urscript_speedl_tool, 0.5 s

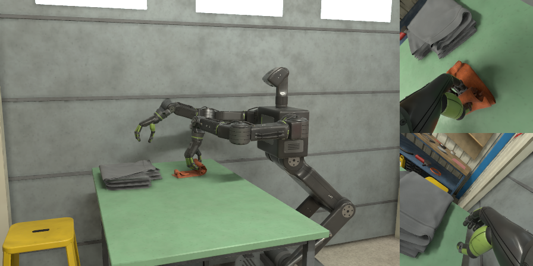R -299 351 1995, -17 98 -6, -95 -18 -26, 40, tips 15 19 125, 21 74 126, 4 74 125, -13 75 122, -28 76 109. L -11 463 1868, 43 89 16, 83 -46 30, 11, tips 15 -38 122, 21 -63 124, 4 -64 124, -13 -61 122, -28 -63 109. Base. Camera 1329, 0 16 99, 100 0 0

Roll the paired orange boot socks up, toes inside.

speedl(in_tool([0.000, 0.000, 0.000, 0.00, 0.00, 0.00]), a=5) # right
rq_move(150) # right
set_thumb([0.000, 0.000, 0.000]) # right
set_index([0.000, 0.000, 0.000]) # right
set_middle([0.000, 0.000, 0.000]) # right
set_ring([0.000, 0.000, 0.000]) # right
set_little([0.000, 0.000, 0.000]) # right
speedl(in_tool([0.002, -0.023, -0.008, -0.59, 0.01, 0.00]), a=5) # left
rq_move(223) # left
set_thumb([-0.002, 0.012, 0.003]) # left
set_index([0.000, -0.003, 0.000]) # left
set_middle([0.000, 0.000, 0.002]) # left
set_ring([0.000, 0.003, 0.000]) # left
set_little([0.000, 0.003, 0.000]) # left
set_base([0.000, 0.000, 0.000])
